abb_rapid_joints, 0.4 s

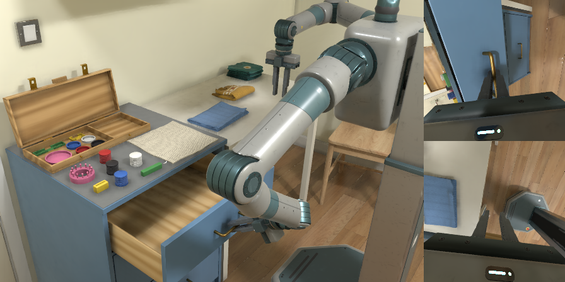R joints 93 41 -98 129 -91 84 -6, 465 -163 932, 0 0 -100, -100 -6 0, 30. L joints 19 73 -114 128 -60 -76 35, 279 396 685, 82 0 -58, -58 0 -82, 10. Torso joints 694. Base. Camera -330 1280 1548, 55 -69 -46, -78 -63 1
T_ROB_R: MoveAbsJ [93.5,41.4,-97.5,128.7,-91.4,84.2,-6.1], vmax, fine, tool0;
T_ROB_R: g_MoveTo 30.4;
T_ROB_L: MoveAbsJ [19.4,73.3,-113.6,127.6,-60.3,-76.5,35.1], vmax, fine, tool0;
T_ROB_L: g_MoveTo 9.8;
Set_torso [693.9];
Set_base [0.0,0.0,0.0];

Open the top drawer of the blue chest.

T_ROB_R: MoveAbsJ [93.4,41.5,-97.5,128.7,-91.5,84.1,-6.1], vmax, fine, tool0;
T_ROB_L: MoveAbsJ [16.9,73.2,-114.4,127.9,-62.6,-78.5,35.4], vmax, fine, tool0;
T_ROB_L: g_MoveTo 0.0;
Set_base [0.0,-0.1,0.0];
